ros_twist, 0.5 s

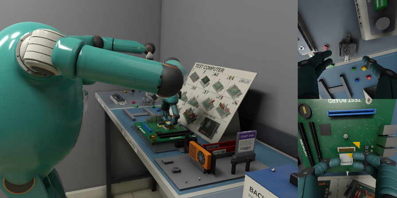R 477 -73 889, 1 0 -100, -1 100 0, 24, tips 0 -23 130, 12 18 131, -12 18 131. L 554 397 938, -1 1 -100, 94 -33 -1, 75, tips 0 47 145, 12 -46 146, -12 -46 147. Base. Camera 45 -966 1223, 35 91 -23, 94 -35 2

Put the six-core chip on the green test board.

right_twist: {linear: {x: -0.004, y: 0.000, z: -0.019}, angular: {x: -0.01, y: 0.02, z: -0.01}}
right_gripper: {position: 0.010}
right_thumb: {thumb_x: 0.000, thumb_y: 0.000, thumb_z: 0.000}
right_index: {index_x: 0.000, index_y: 0.000, index_z: 0.000}
right_middle: {middle_x: 0.000, middle_y: 0.000, middle_z: 0.000}
left_twist: {linear: {x: 0.000, y: 0.000, z: 0.000}, angular: {x: 0.00, y: 0.00, z: 0.00}}
left_gripper: {position: 0.076}
left_thumb: {thumb_x: 0.000, thumb_y: 0.000, thumb_z: 0.000}
left_index: {index_x: 0.000, index_y: 0.000, index_z: 0.000}
left_middle: {middle_x: 0.000, middle_y: 0.000, middle_z: 0.000}
cmd_vel: {linear: {x: 0.000, y: 0.000}, angular: {z: 0.000}}
